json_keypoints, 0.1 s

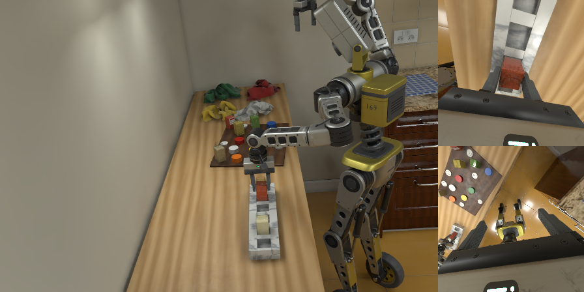R 390 -103 519, 0 0 -100, 0 -100 0, 110. L 98 570 87, -1 0 -100, 73 69 0, 43. Base. Camera -892 1531 974, 70 -56 -45, -67 -74 -13
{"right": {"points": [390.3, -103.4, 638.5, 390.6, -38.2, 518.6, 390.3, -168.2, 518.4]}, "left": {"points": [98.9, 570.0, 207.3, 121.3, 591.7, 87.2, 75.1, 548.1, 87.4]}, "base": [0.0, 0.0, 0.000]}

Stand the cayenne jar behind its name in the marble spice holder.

{"right": {"points": [390.2, -103.4, 638.5, 390.5, -38.3, 518.6, 390.2, -168.3, 518.4]}, "left": {"points": [98.9, 570.0, 202.4, 117.8, 588.2, 82.3, 78.9, 551.6, 82.5]}}
